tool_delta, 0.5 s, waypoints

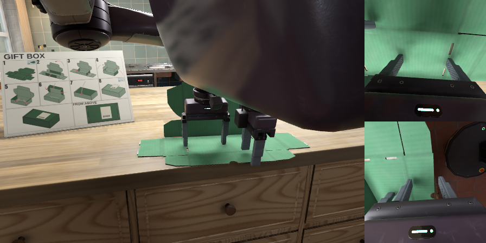R 165 249 532, -2 99 14, 9 15 -99, 60. L 60 253 626, -1 99 11, -100 0 -8, 99. Base. Camera 268, -1 30 95, 100 2 0

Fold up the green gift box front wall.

R499493510505500500500 L504500515500501500499 B500500500
